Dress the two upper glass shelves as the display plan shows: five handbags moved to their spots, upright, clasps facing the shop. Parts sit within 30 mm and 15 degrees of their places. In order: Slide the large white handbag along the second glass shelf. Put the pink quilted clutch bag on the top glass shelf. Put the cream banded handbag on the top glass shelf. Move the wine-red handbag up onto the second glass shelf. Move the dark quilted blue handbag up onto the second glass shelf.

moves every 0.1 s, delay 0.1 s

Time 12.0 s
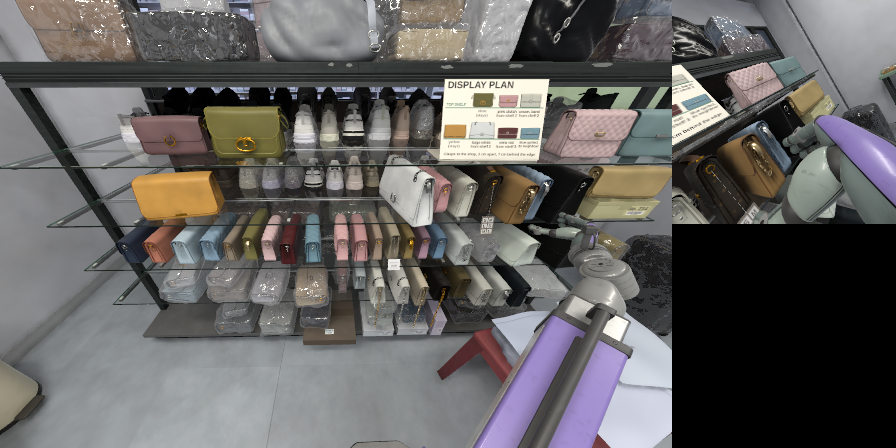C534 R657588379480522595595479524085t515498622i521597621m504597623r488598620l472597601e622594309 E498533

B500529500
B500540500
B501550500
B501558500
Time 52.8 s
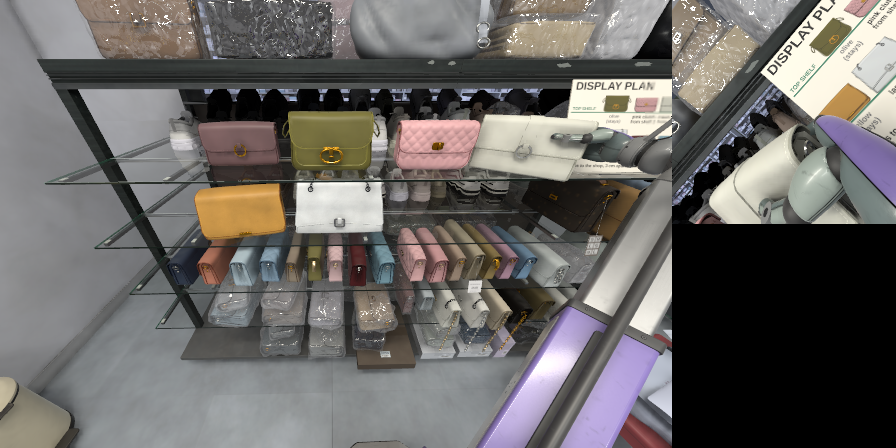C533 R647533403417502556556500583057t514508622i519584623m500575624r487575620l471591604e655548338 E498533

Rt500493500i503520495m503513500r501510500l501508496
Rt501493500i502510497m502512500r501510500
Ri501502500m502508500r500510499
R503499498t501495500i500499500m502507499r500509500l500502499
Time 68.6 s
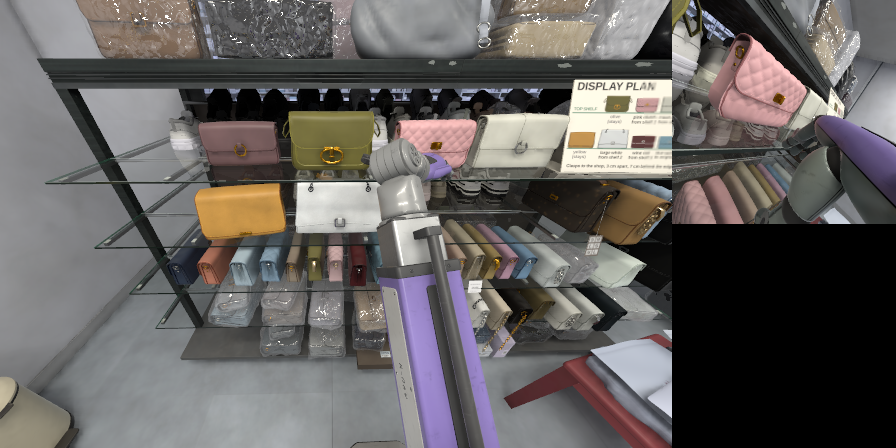C533 R552563381526585546573452549078t515501622i521594622m504594623r487595619l472592603e524553323 E498533

R447526486502503516500
R447525487502503515500
R449524487502503514500
R451523488503503513500
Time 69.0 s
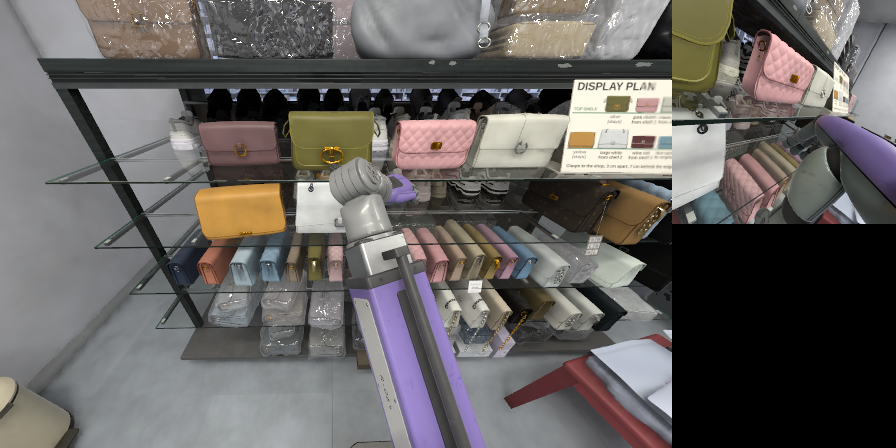C533 R531573376512586549583465543078t515501622i521594622m504594623r487595619l472592603e510558319 E498533

R459520490502503512500
R470514493501502509500
R482509496500501506500
R492504498
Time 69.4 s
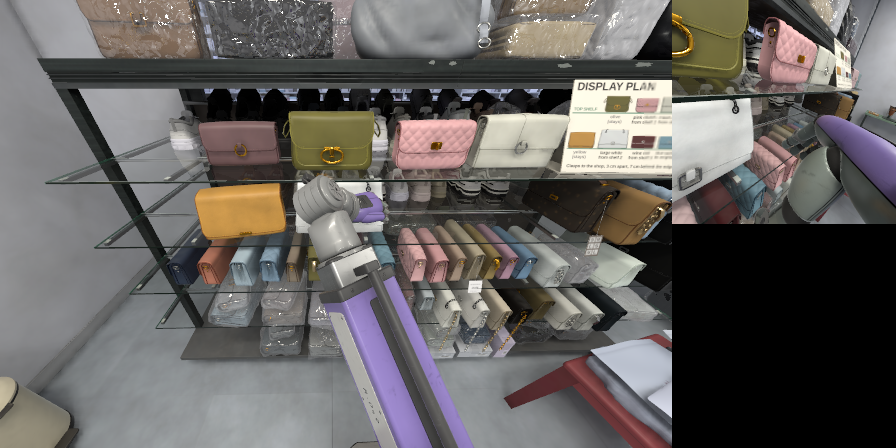C533 R516580372502585552589474538078t515501622i521594622m504594623r487595619l472592603e502562316 E498533

hold
hold
R501499500
hold
hold
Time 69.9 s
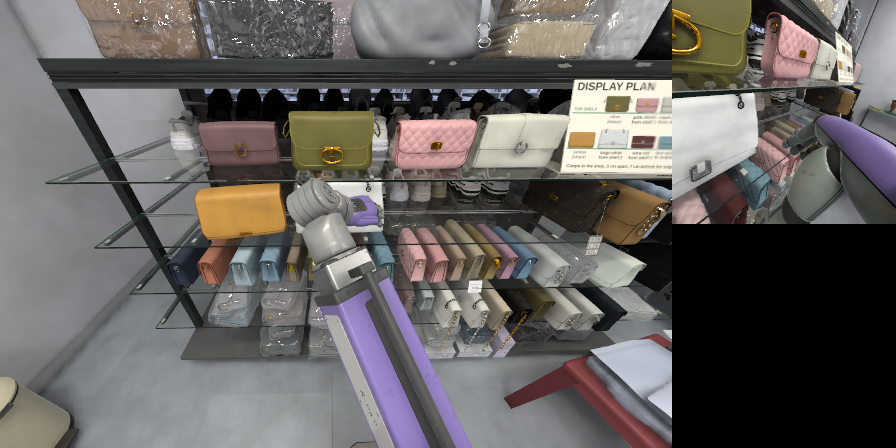C533 R514580372501586552589476539078t515501622i521594622m504594623r487595619l472592603e501562316 E498533

hold
R502500501
hold
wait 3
B499494500
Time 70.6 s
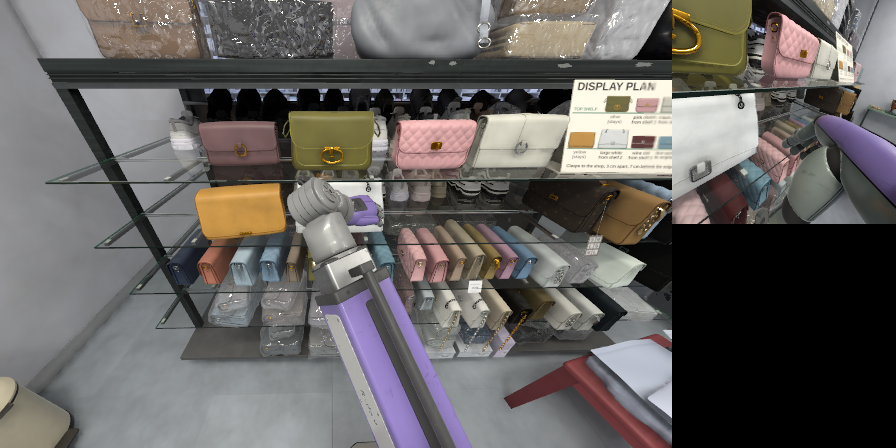C533 R514581372501586552589476539078t515501622i521594622m504594623r487595619l472592603e502562317 E498533

B497483500
R503499499 B494470500
B492460500
B491450500
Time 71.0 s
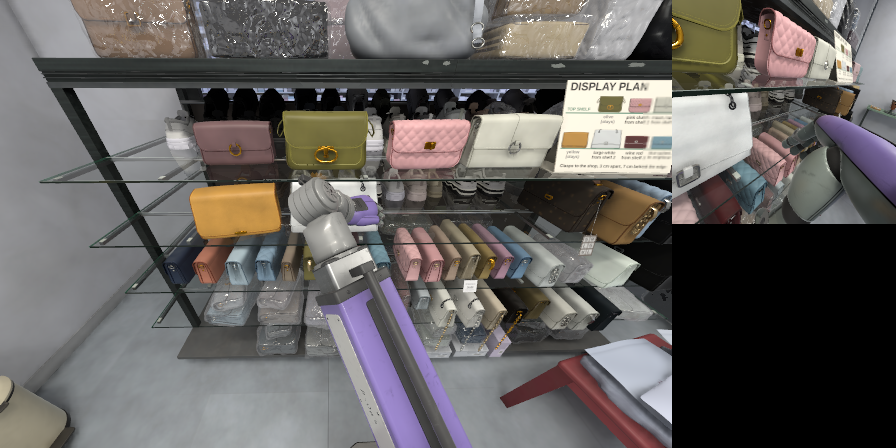C534 R517581374500586552588476540078t515501622i521594622m504594623r487595619l472592603e505562317 E498533

B490444500
B488438500
B487435500
B487436500
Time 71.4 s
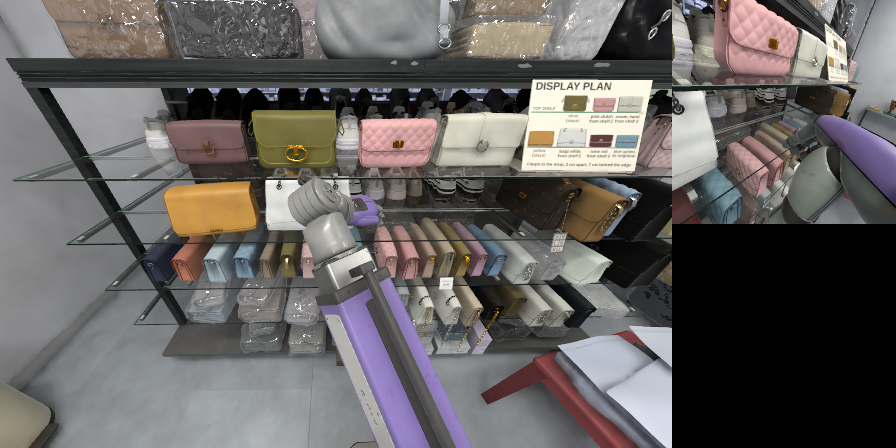C533 R521580372500586552589476540078t515501622i521594622m504594623r487595619l472592603e512561315 E498533

B488438500
B489442500
B491450500
B492460500
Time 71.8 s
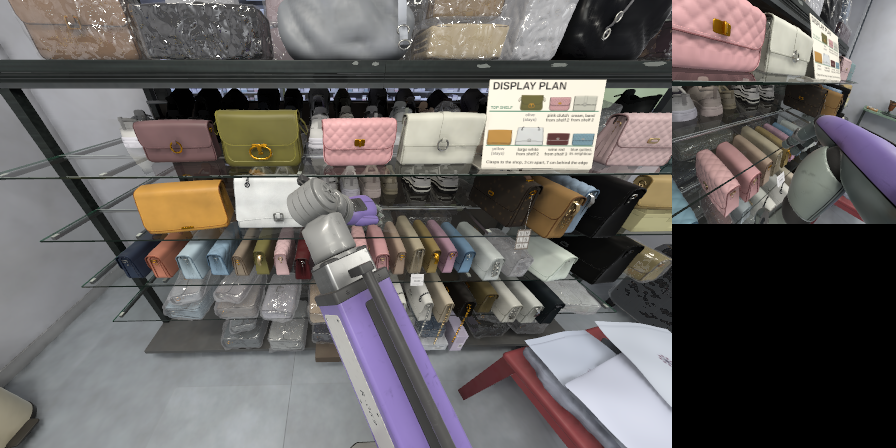C533 R518578373499586552588476540078t515501622i521594622m504594623r487595619l472592603e508560317 E498533

B494471499
B497482499
hold
hold
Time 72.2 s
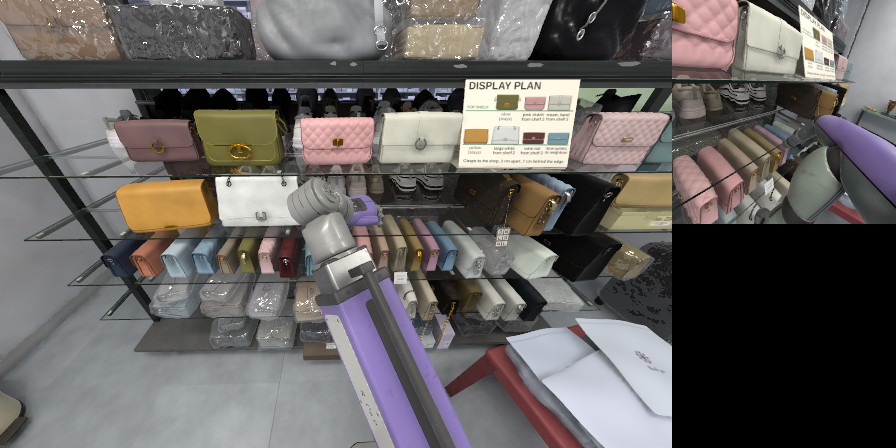C533 R512580373500586552589476539078t515501622i521594622m504594623r487595619l472592603e499562317 E498533

hold
hold
hold
R501500500
R501503500e501503500
